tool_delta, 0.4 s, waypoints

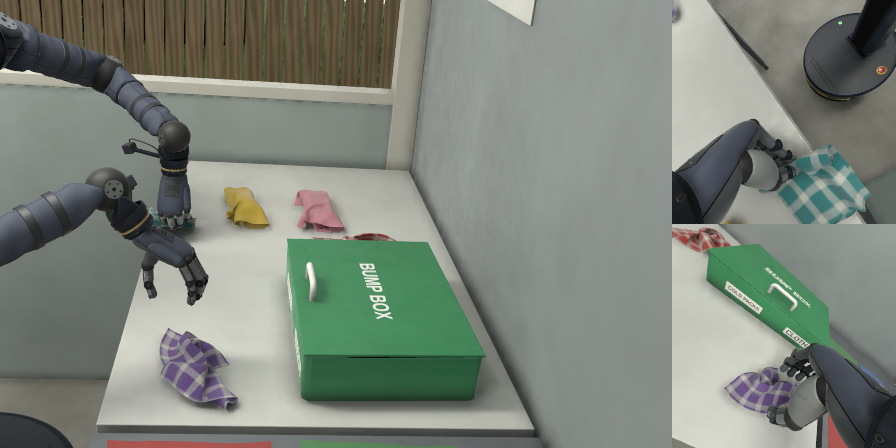R -234 704 1291, 0 100 0, 100 0 8, 53, tips 15 13 124, 21 81 125, 4 81 125, -13 81 121, -27 83 109. L -341 803 1827, -5 82 57, -7 -57 82, 0, tips 15 -34 125, 25 -47 125, 4 -51 126, -13 -48 122, -27 -49 109. Base. Camera 832, 3 39 92, 100 -8 0

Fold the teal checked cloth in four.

R500500500500500500501t500500500i500500500r500500500l500500500 L501488500493500500500t502473490i495510495m501508496r500499500l500499500 B500500500
